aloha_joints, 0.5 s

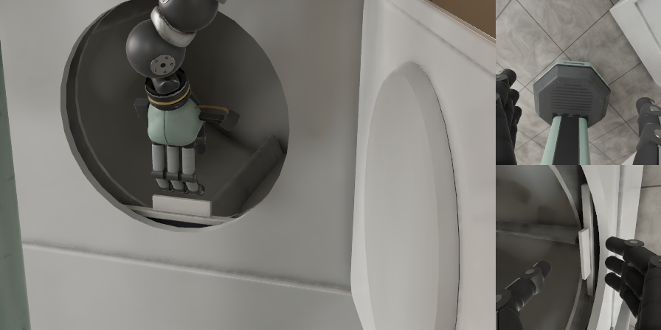R joints 14 59 -81 85 4 -47 -56, 344 -469 532, 35 -35 -87, -61 61 -50, 60, tips 0 -40 145, 23 38 147, 0 38 147, -23 38 147. L joints 12 0 -46 105 21 -115 116, 410 -19 788, 0 0 -100, 0 -100 0, 126, tips 0 76 145, 23 -74 147, 0 -74 147, -23 -74 147. Torso joints 727. Camera -710 -12 950, 83 -44 -34, -47 -88 0
[0.212, 0.004, -0.806, 1.835, 0.374, -2.007, 2.024, 1.00, 0.000, 0.076, 0.145, 0.023, -0.074, 0.147, 0.000, -0.074, 0.147, -0.023, -0.074, 0.147, 0.244, 1.022, -1.422, 1.485, 0.065, -0.817, -0.970, 0.48, 0.000, -0.040, 0.145, 0.023, 0.038, 0.147, 0.000, 0.038, 0.147, -0.023, 0.038, 0.147, 0.727]

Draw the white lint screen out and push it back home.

[0.212, 0.003, -0.804, 1.833, 0.374, -2.006, 2.022, 1.00, 0.000, 0.076, 0.145, 0.023, -0.074, 0.147, 0.000, -0.074, 0.147, -0.023, -0.074, 0.147, 0.255, 0.980, -1.414, 1.417, 0.048, -0.791, -0.972, 0.46, 0.000, -0.038, 0.145, 0.023, 0.035, 0.147, 0.000, 0.035, 0.147, -0.023, 0.035, 0.147, 0.731]
